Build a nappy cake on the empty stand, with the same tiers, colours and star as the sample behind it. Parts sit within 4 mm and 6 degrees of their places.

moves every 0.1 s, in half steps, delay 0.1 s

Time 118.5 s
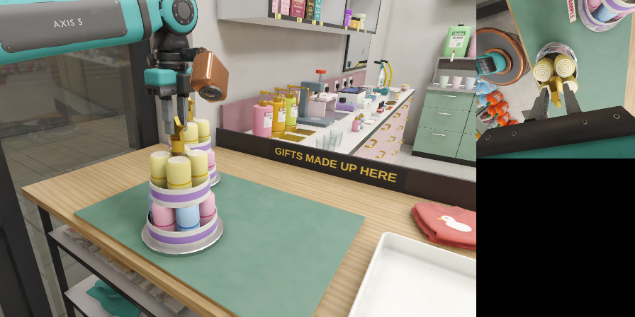C522 R468541400499600500558501582028

R494402489501500499504
R482408466
R472430443500500500519
R463464420
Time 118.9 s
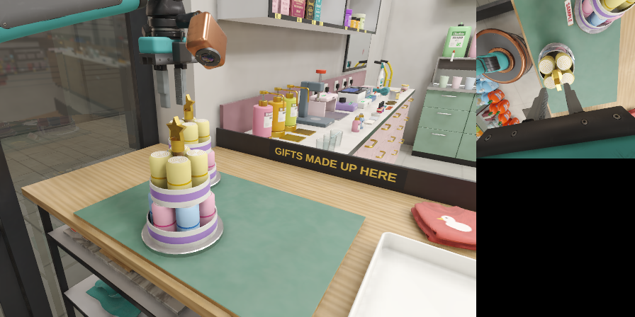C522 R467525397500600500558500582042

R460494414
R466512426
R473512444
R485508466
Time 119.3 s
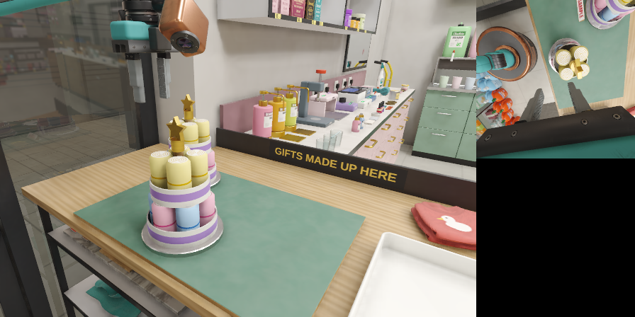C522 R460524383500600501558499582048

R491502483
hold
hold
hold
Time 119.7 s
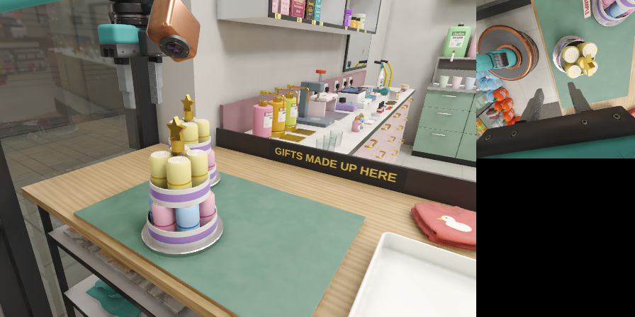C522 R459525380500600500558500582048

hold
hold
hold
hold
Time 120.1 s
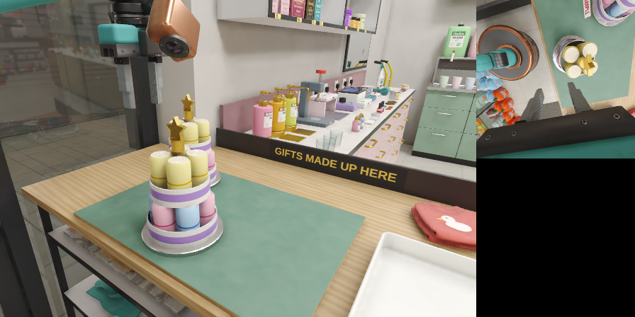C522 R459525380500600500558500582048

hold
hold
hold
hold
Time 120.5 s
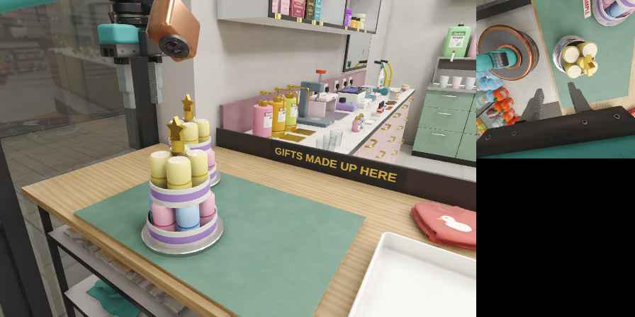C522 R459525380500600500558500582048

done
